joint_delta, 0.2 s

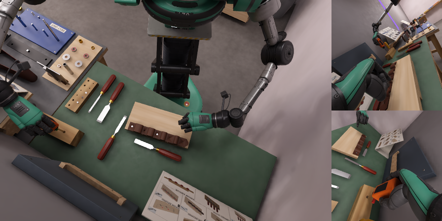R joints 102 79 -107 75 129 -62 -71, 493 -469 1041, 8 -1 -100, 59 81 4, 38, tips 15 17 124, 21 70 125, 4 70 125, -13 67 121, -28 65 109. L joints 32 41 -46 94 111 -53 -73, 432 33 929, 3 -50 -86, -6 86 -50, 0, tips 21 -44 81, 18 -48 125, 6 -44 74, -10 -40 66, -22 -39 60. Torso joints 342. Base. Camera 663 -55 1732, -33 2 -94, -5 100 4

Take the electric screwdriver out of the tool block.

R494499499500502505496485t500508499i500496499m500497499r501500500l500500500 L500500500500500500499500t500500500i499500500r500500500l500500500 B500500500
